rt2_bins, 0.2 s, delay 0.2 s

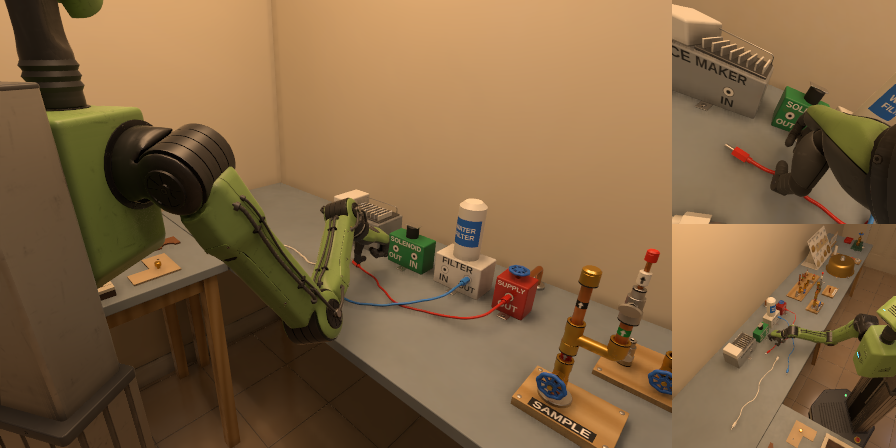R 561 -347 47, 18 5 -98, 72 -69 10, 14, tips 17 26 106, 17 68 108, 6 43 74, -10 40 66. Base. Camera -377 -497 567, 89 24 -40, 26 -97 0

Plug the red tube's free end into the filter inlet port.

0 130 133 125 145 117 112 217 128 128 128 128 128 128 128 128 128 128 128 128 128 128 128
